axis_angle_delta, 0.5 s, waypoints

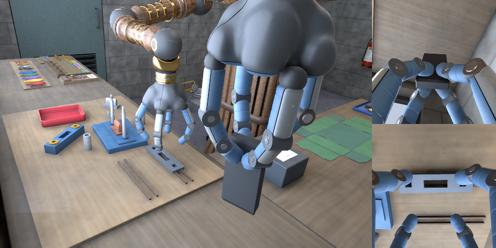R 590 251 957, 0 1 -100, 71 71 1, 94, tips 0 -58 179, 56 0 179, -1 56 179, -56 1 178. L 745 682 1192, 0 -1 -100, -88 47 0, 17, tips 0 19 178, 17 3 177, -4 -18 178, -19 -4 177. Base. Camera 990 857 1362, -56 -70 -44, -80 60 7

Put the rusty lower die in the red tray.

right position: 2.4 -7.7 7.8; rotation: -0.06 0.07 -1.00 1.6; gripper: 10.7; thumb: 0.0 -0.6 -0.1; index: 0.7 0.0 0.0; middle: 0.1 0.8 0.0; ring: -0.8 -0.1 0.0
left position: 0.0 0.0 0.2; gripper: 0.2; thumb: -0.3 -1.6 -0.9; index: -1.5 -1.4 -0.9; middle: 1.5 2.0 -1.2; ring: 1.7 1.5 -1.1
base: 0.0 0.0 0.0
